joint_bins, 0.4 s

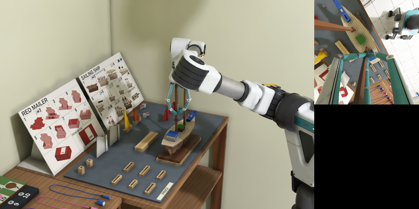R joints 119 4 76 130 65 82 -16, 200 -591 221, 0 -2 -100, 49 87 -2, 2, tips 0 -10 198, 4 2 197, -7 4 198. Torso joints 308. Base. Camera 1321 961 1118, -50 -76 -41, -84 54 1

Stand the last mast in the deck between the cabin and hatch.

129 127 129 135 134 124 122 0 128 128 128 128 128 128 128 128 128 128 128 128 128
